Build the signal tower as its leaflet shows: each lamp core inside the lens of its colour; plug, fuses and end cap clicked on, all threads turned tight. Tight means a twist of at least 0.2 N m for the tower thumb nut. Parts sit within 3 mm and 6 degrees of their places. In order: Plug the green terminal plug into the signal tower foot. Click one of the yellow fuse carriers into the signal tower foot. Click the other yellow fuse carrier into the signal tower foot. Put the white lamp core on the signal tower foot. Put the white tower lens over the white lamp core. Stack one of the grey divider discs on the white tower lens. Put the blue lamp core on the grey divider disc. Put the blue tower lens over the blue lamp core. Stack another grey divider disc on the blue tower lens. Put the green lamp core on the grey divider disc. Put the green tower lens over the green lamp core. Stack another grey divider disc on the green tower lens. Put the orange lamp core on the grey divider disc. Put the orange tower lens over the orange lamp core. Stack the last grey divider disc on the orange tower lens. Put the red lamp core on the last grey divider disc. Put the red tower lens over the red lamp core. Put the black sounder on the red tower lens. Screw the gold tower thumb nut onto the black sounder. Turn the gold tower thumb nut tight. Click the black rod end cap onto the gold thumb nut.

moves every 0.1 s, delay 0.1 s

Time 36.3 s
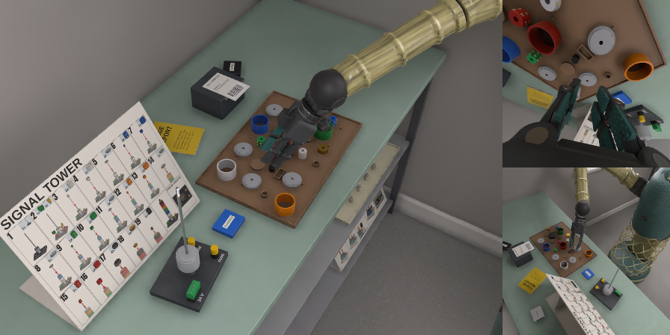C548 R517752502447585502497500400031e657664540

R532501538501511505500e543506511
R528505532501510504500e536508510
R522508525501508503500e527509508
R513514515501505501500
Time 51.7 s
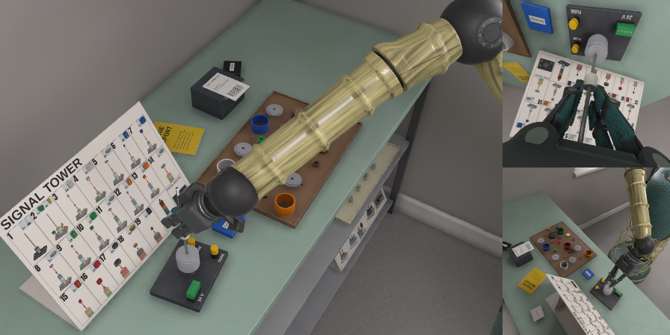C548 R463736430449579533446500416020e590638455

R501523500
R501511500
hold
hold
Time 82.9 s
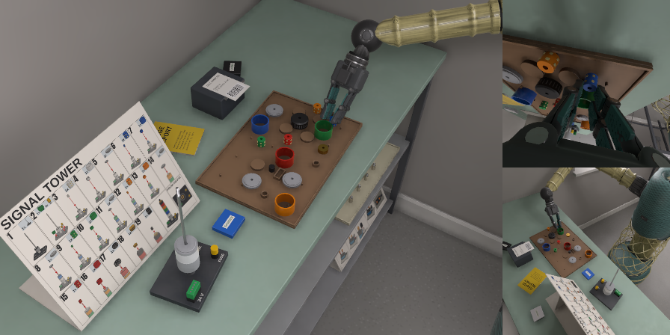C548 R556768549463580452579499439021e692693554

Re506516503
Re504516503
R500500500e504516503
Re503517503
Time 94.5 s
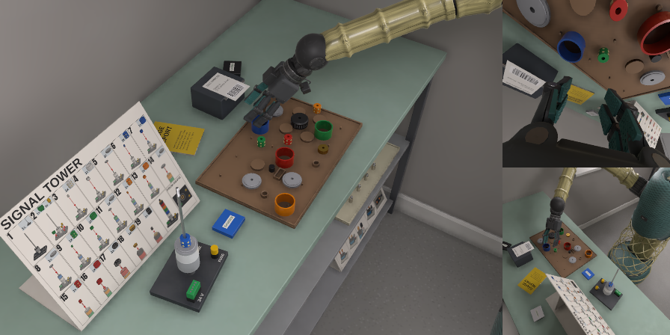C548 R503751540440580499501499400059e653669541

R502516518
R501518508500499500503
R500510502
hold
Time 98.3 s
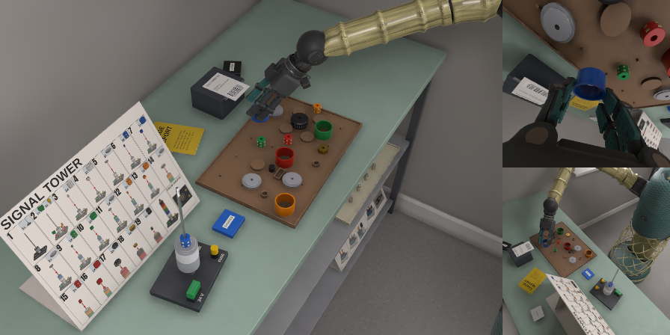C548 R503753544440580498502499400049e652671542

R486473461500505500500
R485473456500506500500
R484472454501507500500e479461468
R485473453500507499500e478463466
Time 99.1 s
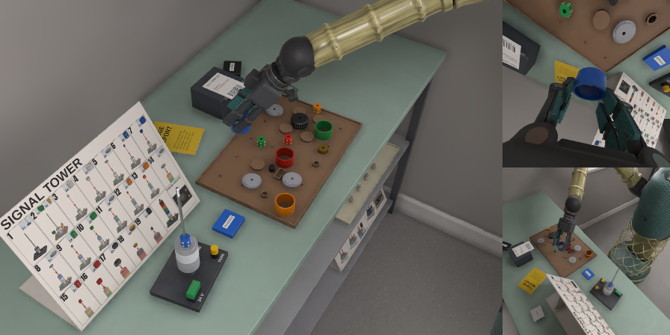C548 R490729506441580510483500401049e635639513

R485474454500507500500
R484473454500506500500
R485473455500506500500e482479460
R485473454500507500500e483482460
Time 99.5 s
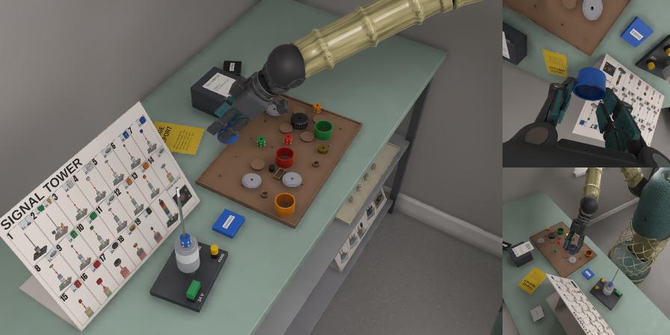C548 R483717486442580516473500404049e627628496

R485474455500507500500e483484459
R484473454500507500500e483486459
R484473454500506500500
R484473455500506500500
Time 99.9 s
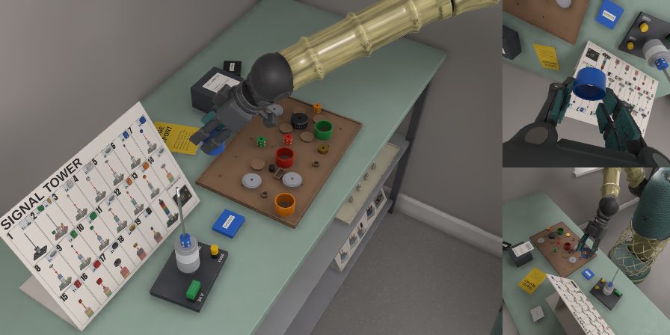C548 R476706467444580522463500407049e620622478

R485474455500507500500e484493460
R485474454500507500500e484495461
R484473454500506500500e484496460
R484474455500506500500e484498460
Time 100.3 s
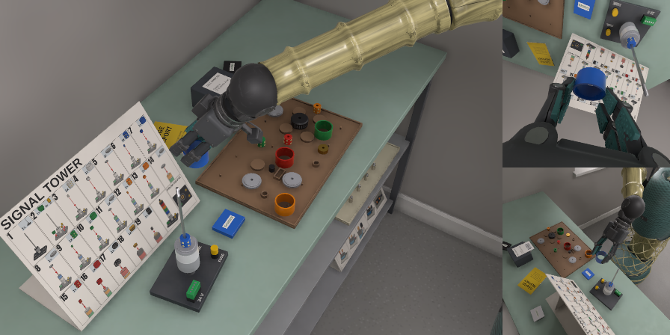C548 R469694447447580528454500411049e613620460

R486478460500506500500e485501464
R489485466500505501500e487503470
R492502477500504501500e489504478
R495521486e489505485
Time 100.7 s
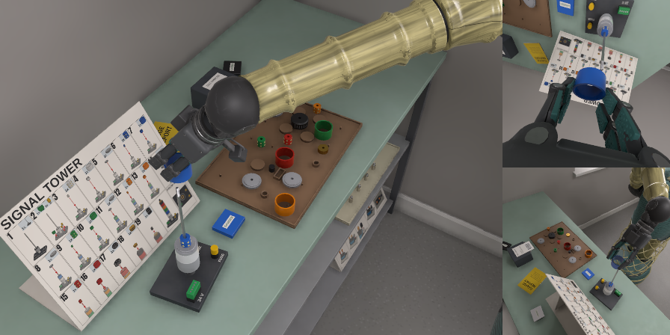C548 R464688432449580532446500416049e607621447

R497538493e490506492
R499547498500500500500e489507495
R501552500e488508494
R501554500e487509493
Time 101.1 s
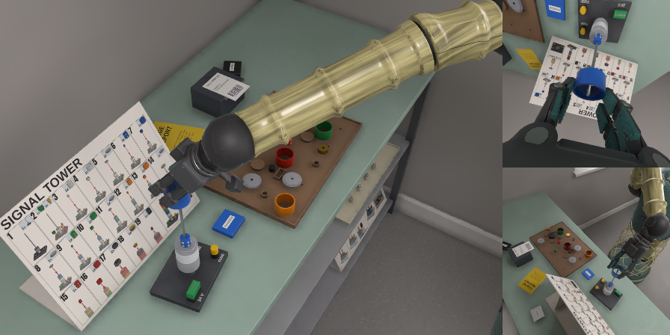C548 R463708430449580533446500416049e602624443

R500553499e485511492
R500549499e485511492
R501538500
R501525499
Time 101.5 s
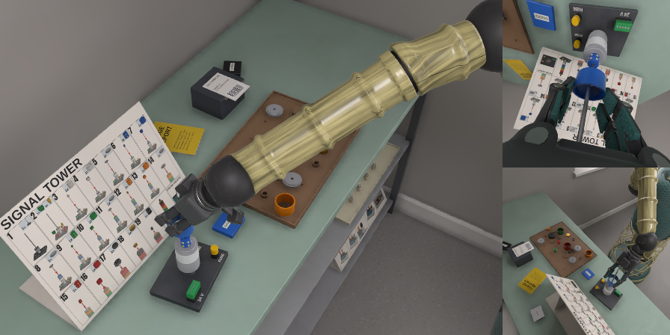C548 R463729430449580532446500416049e596628440

R501512500
hold
hold
hold
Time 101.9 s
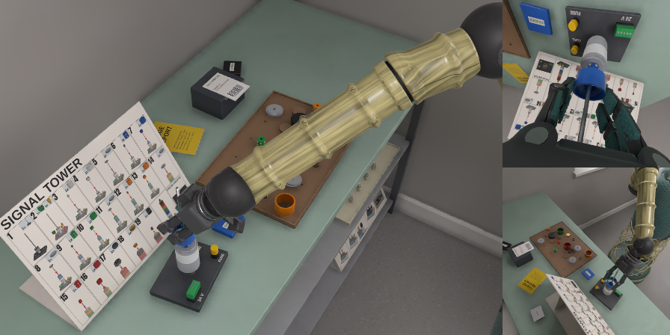C548 R463732430449580532446500416049e595629439

R501505499e498504507
R502512499500500501500e496507512
R501515500e495506507
R501512500e496503500
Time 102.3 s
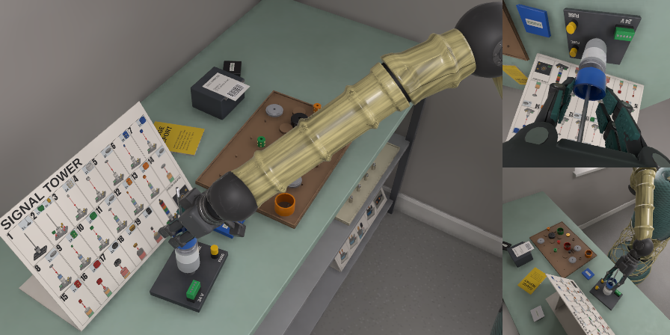C548 R464736430448579532446499416049e594631442

R501509499e497502498
R500507500e497502498
R500504501e498502499
Re500501500
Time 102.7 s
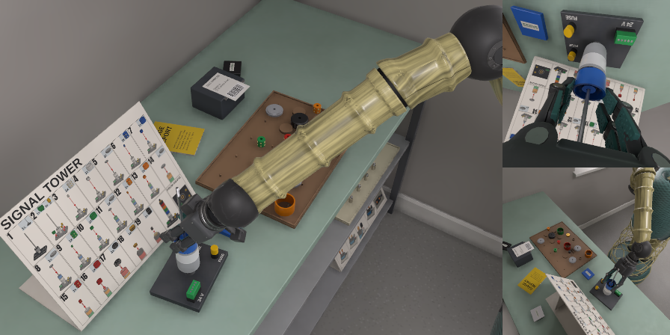C548 R464739430448579532446499416049e592632441

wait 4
R500500500
hold
hold
R501500500500500500512
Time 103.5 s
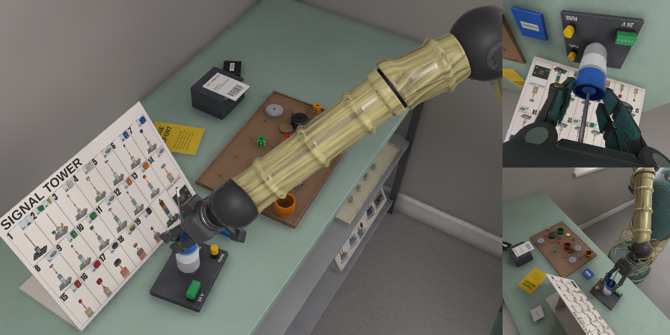C548 R464739430448579532446499416049e593632441

hold
hold
hold
hold
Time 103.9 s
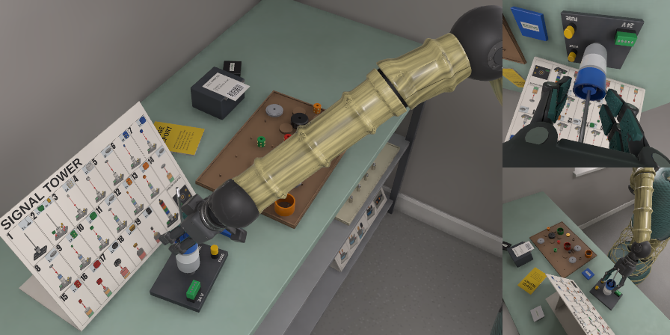C548 R464739430448579532446499416061e593632441

hold
R508495495
R516490490
R525485485e518482492
R529484483e522479492
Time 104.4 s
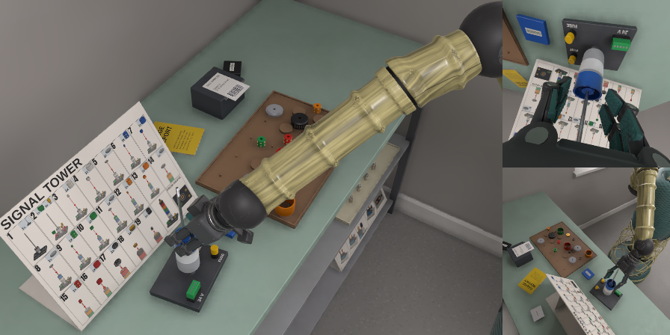C548 R470736426448579532446499416061e598627439

R531488489500499500500e523479496
R531494500500498500500e523482502
R529499515500497499500e522485511
R525503527500496499500e520488520
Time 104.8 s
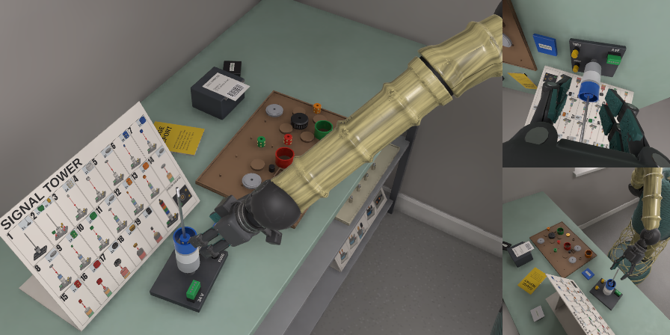C548 R484733426447579531449500414061e608618438

R518505538500495500500e516493528
R513508545500495500500
R510509551500495499500
R510508553500495499500e512502542
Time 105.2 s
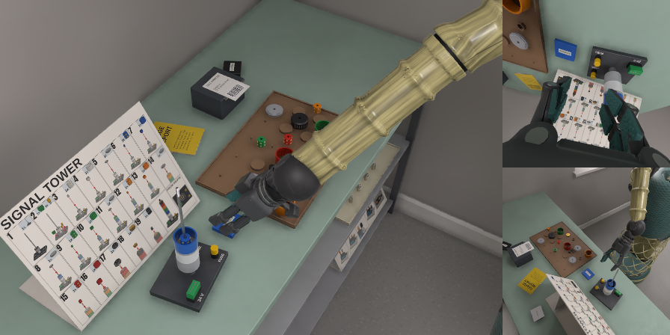C548 R490736445445579527455500410061e614616451

R511508553500495500500e513503543
R511508552500495500500
R510507552500495500500
R510508552500495500500e516509545
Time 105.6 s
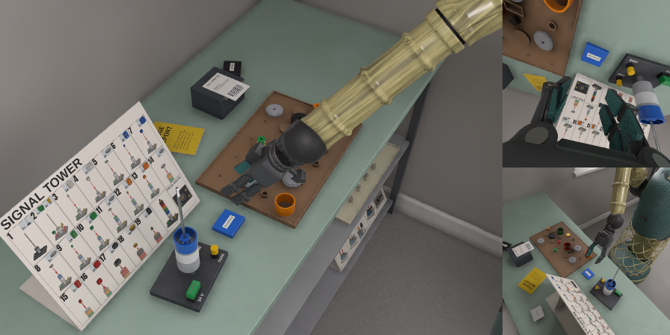C548 R495739468443579522463499407061e620618469

R511508552500495500500
R511508553500495500500
R511508553500495500500e520517549
R510507552500495500500e522521552
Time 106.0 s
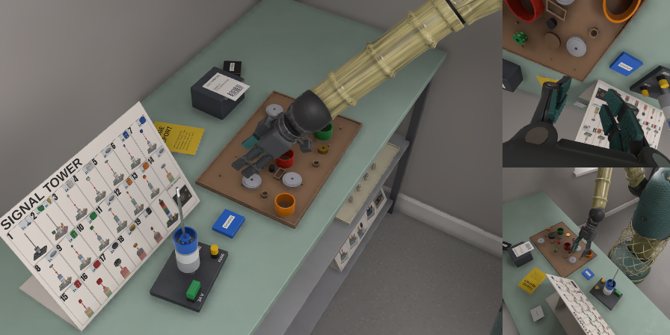C548 R500743491442579517470499404061e628624491

R511507554500495500500e525524552
R511507553500495500500e526527550
R510507552501495500500e527531550
R510508552501495500500e528534548
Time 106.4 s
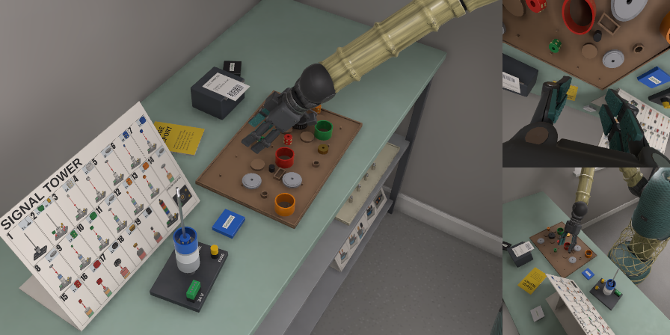C548 R505746514441580513478500402061e640636513

R511508553500495500500e529537546
R511507553500495500500e530539543
R511507552500495500500e528541539
R510508552500495500500e526541534
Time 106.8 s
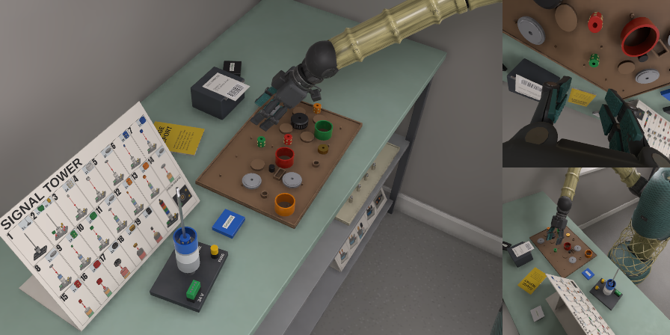C548 R509750537441580508486500401061e653654533

R510508552500495501500e524540530
R510508550501496501500e521538526
R509509543501496500500
R507512534500497500500
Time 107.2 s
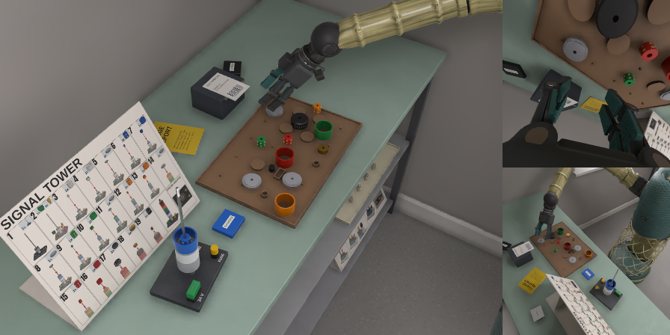C548 R514754558440580504493500400061e662670544

R504516520500498500500
R502518508
R500510502
hold
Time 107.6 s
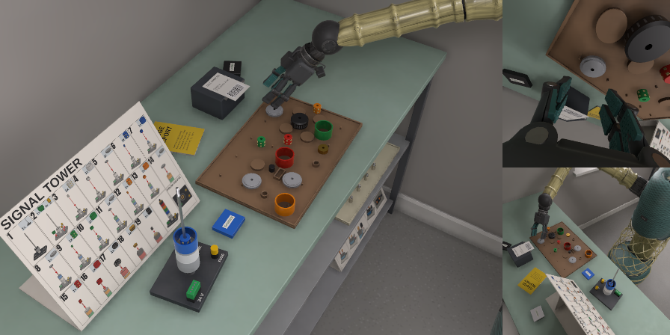C548 R515761564440580502495499400061e662676547

R500499499
hold
hold
hold
R499499499
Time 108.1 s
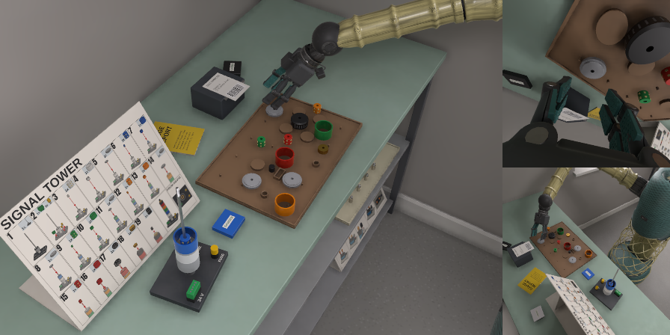C548 R515761564440580503495500400061e662676546

hold
hold
hold
R499506499
R499513499
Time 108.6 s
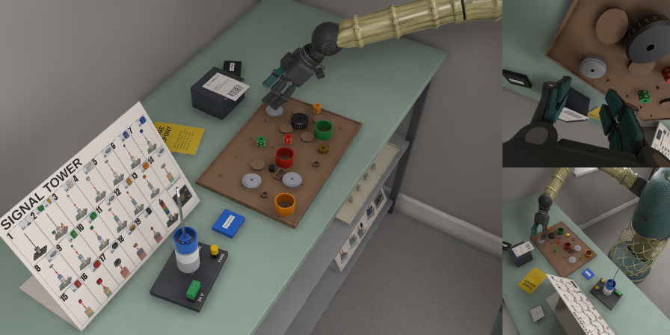C548 R515761564440580503495500400061e662676546

R499519499
R499519500500500501500
R499516500e498510503
R500511499
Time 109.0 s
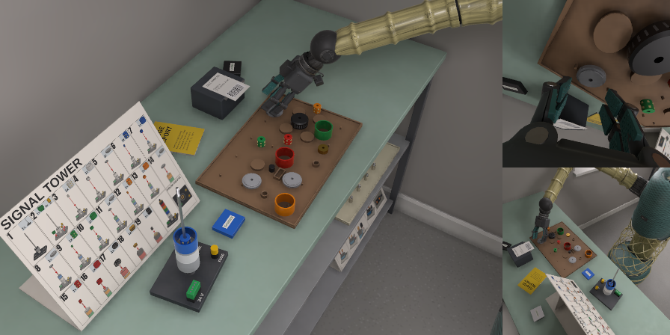C548 R514769564440580503495499400061e660679547

R500505499
hold
hold
R500499500501500500478
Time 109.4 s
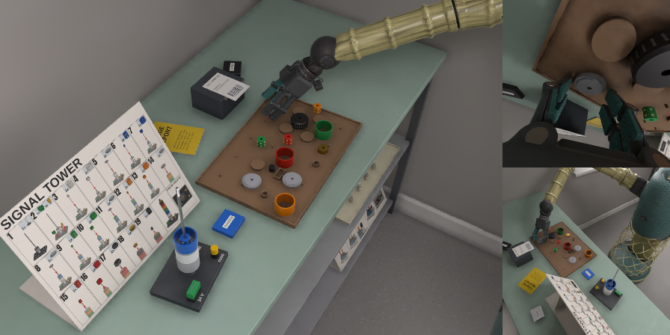C548 R514771564440580503495500400061e660680547

hold
R500499499
hold
hold
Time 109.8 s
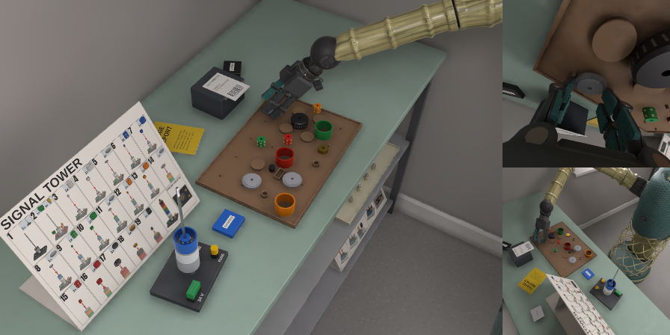C548 R514771564440580503495500400049e660679547

hold
R500490499
R500479499
R499468497
R498464493e505487496
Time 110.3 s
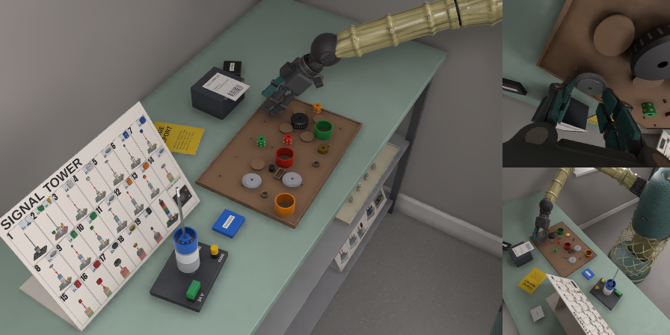C548 R514765564439579503495500400049e661676546

R494466484500501499500e500481492
R490472473500503499500e491475487
R485474462500504500500
R483474456500505500500
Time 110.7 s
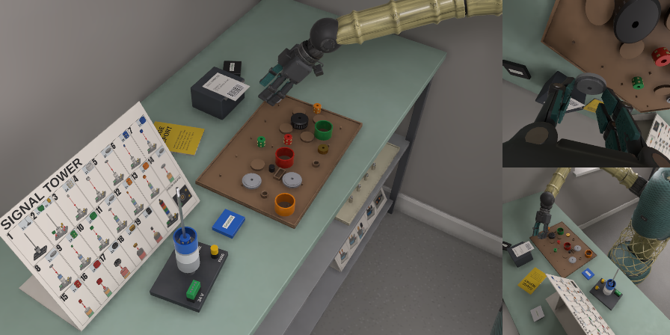C548 R511751556440580505492500400049e658665541

R483474454500505500500
R483474453500505499500e478464471
R483475453500505499500e478467470
R483475454500505500500
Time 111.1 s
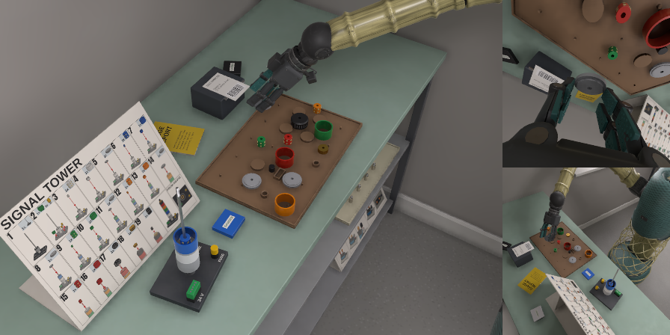C548 R504740536441580510484500401049e649649528

R483475454500505500500
R483474454500505500500
R483475453500505500500e480474466
R483475453499504500500e481478467
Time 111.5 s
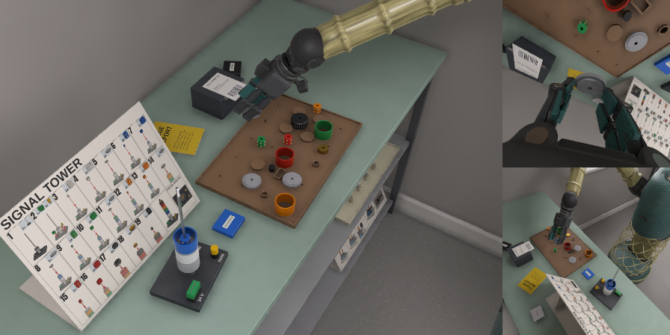C548 R496729516441580515476500403049e640635512

R483475455499504500500e481478464
R483475454500505499500e481480463
R483474454500505500500e482481462
R483475454500505500500e483483462
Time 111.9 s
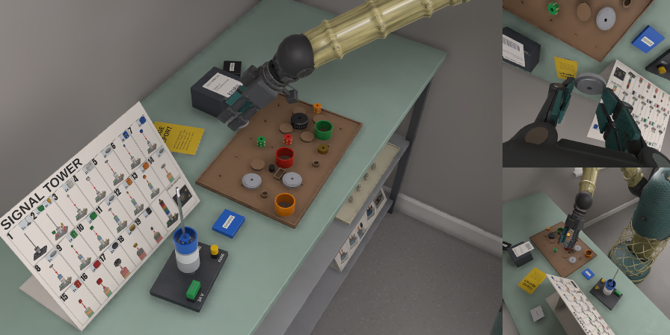C548 R489718496443580518469500405049e631626496

R483474455500505500500e483486463
R483475454500505500500e483488463
R483475454500505500500e483489463
R483474454500505500500e483491463
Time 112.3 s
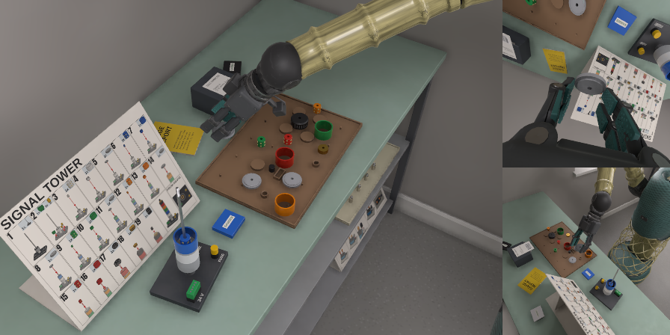C548 R481707476444580523462500408049e624620479

R483474455500505500500e484493463
R483475455500504500500e484495463
R483475455500505501500e484496463
R483475455500505501500e483498464
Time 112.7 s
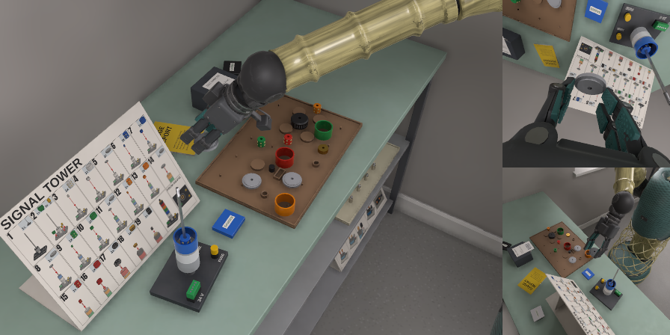C548 R473696456446580527455500411049e617618463

R483475455500505500500e483500464
R484477457500504500500e483502465
R486484462500504500500e484504468
R488493469500503501500e486505474
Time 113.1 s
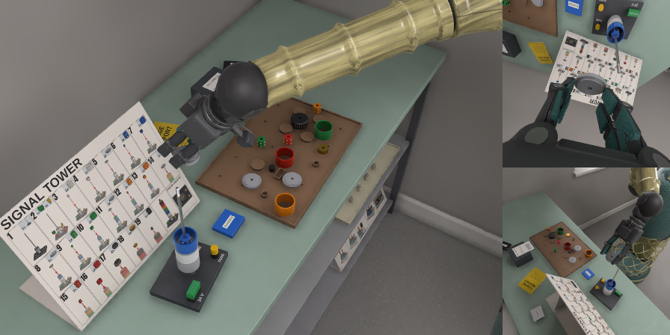C548 R466685437449580531449500414049e610619448

R492505481500502501500e490504483
R497514492e493503492
R499512498
hold
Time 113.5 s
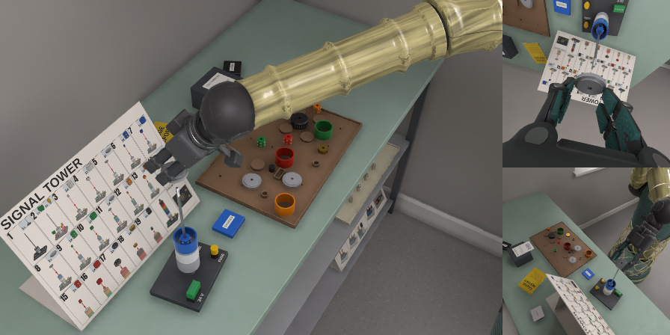C548 R463688430449580532446500416049e606620443

hold
hold
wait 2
R501500500
hold
